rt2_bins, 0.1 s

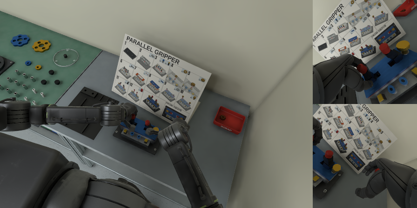R 422 -275 152, 0 0 -100, 99 -15 0, 44, tips 12 11 104, 20 68 106, 5 68 105, -8 34 55, -18 33 50. L 461 -83 92, 0 -1 -100, -99 15 0, 24, tips 13 -20 104, 20 -57 106, 5 -57 105, -8 -35 47, -18 -35 43. Base. Camera 70 -265 876, 53 11 -84, 28 -96 6

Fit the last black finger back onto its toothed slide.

0 128 128 128 128 128 128 116 128 128 128 128 128 128 128 128 128 128 128 128 128 128 128 129 139 137 128 128 128 114 128 129 128 128 127 128 128 127 128 128 128 128 128 128 129 128 128 128
